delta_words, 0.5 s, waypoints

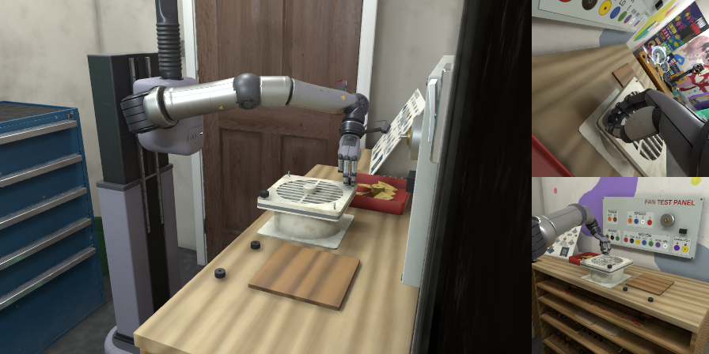R 221 356 1005, 0 100 -1, -34 0 -94, 15, tips 14 26 104, 21 53 105, 5 53 105, -9 36 47. Base. Camera 463, 0 33 94, 100 0 0

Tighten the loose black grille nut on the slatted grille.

R up 1 ccw 49 open 11t499494500i500506500m500506500r500500501 B500500500
